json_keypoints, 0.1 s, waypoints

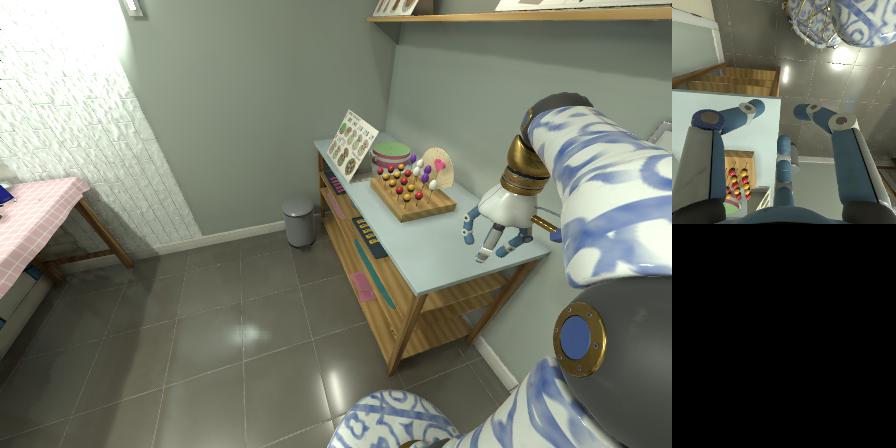R 405 -96 1121, 0 0 -100, 0 100 0, 43, tips 0 -34 147, 19 11 147, -29 17 146. Base. Camera 25 162 1478, 76 10 -64, 12 -99 0
{"arm": {"points": [405.4, -95.8, 1241.0, 405.4, -127.3, 1121.0, 405.4, -64.3, 1121.0], "thumb": [0.0, -33.6, 146.7], "index": [18.5, 10.5, 146.8], "middle": [-29.3, 16.6, 146.5]}, "base": [0.0, 0.0, 0.000]}

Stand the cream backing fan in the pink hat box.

{"arm": {"points": [405.5, -95.7, 1271.0, 405.4, -127.6, 1151.0, 405.4, -64.0, 1150.9], "thumb": [0.0, -33.5, 146.8], "index": [18.5, 10.4, 146.8], "middle": [-29.7, 16.9, 146.6]}}
